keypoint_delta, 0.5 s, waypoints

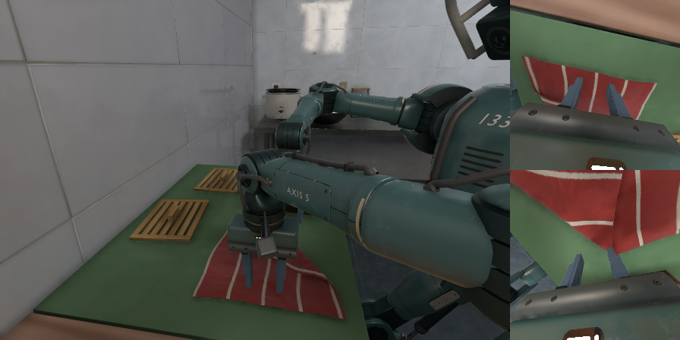R 80 354 601, 1 100 0, -95 1 33, 44. L 11 354 381, 0 100 -1, -98 0 22, 44. Base. Camera 398, -1 35 94, 100 2 0

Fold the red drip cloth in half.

R478507502500500508496500493 L501505503 B500500500
